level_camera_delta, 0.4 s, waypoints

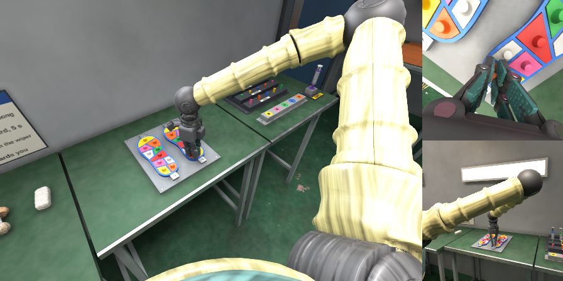R -70 579 549, 0 100 -1, 39 0 92, 7. Base. Camera 1481, 0 69 73, 100 0 0

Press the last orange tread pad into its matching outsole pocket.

R499498500499499500513 B500500500
